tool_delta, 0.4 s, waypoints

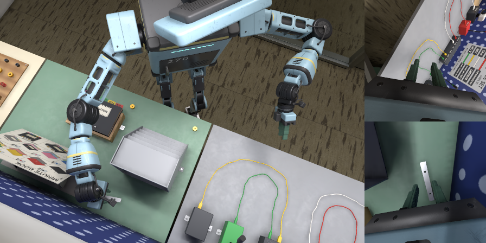R -316 1256 65, 10 99 -3, -19 -1 -98, 35. L 477 1159 328, 8 68 -73, 7 -73 -68, 30. Base. Camera 1324, 2 95 32, 100 -2 0

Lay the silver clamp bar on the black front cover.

R495505554500500499500 L500500500
